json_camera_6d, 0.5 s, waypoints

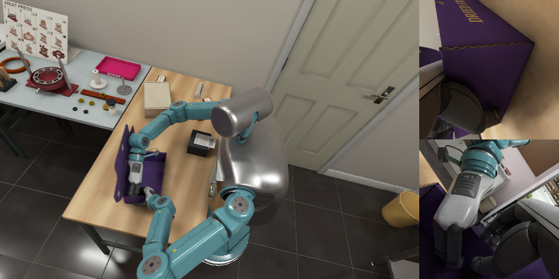R -332 225 1021, -30 81 50, 14 56 -82, 30, tips 15 24 125, 22 69 126, 4 69 125. L -332 283 1058, -80 46 39, 13 76 -64, 6, tips 14 -36 123, 21 -57 124, 4 -58 124. Base. Camera 1070, 16 -61 -77
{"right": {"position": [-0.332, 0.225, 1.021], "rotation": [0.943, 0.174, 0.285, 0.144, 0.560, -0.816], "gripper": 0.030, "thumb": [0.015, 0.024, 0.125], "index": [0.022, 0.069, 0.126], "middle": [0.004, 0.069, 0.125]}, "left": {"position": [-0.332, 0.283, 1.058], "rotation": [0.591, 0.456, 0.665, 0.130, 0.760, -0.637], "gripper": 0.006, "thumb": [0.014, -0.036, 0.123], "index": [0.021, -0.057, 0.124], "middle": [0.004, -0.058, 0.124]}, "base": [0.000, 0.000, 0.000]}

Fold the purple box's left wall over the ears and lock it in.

{"right": {"position": [-0.336, 0.191, 1.048], "rotation": [0.944, 0.237, 0.228, 0.060, 0.557, -0.828], "gripper": 0.029, "thumb": [0.015, 0.024, 0.125], "index": [0.021, 0.068, 0.125], "middle": [0.004, 0.068, 0.125]}, "left": {"position": [-0.339, 0.251, 1.087], "rotation": [0.570, 0.516, 0.640, 0.044, 0.758, -0.650], "gripper": 0.000, "thumb": [0.016, -0.045, 0.120], "index": [0.021, -0.054, 0.123], "middle": [0.004, -0.056, 0.123]}, "base": [0.000, 0.000, 0.000]}
